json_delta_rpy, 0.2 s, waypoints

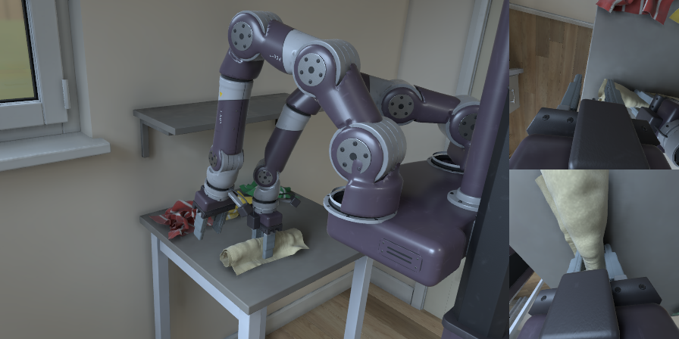R 399 101 798, 0 0 -100, 99 -11 0, 37. L 448 248 883, 30 0 -95, 0 -100 0, 45. Base. Camera -332 803 1407, 70 -63 -35, -66 -75 5

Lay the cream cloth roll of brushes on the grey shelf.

{"right": {"position": {"x": -0.1, "y": -0.2, "z": -1.0}, "rotation": {"roll": -0.1, "pitch": 0.1, "yaw": 0.0}, "grip": 0.34}, "left": {"position": {"x": 0.2, "y": 0.0, "z": 0.0}}, "base": {"forward": 0.1, "left": 0.0, "turn_left": 0.0}}
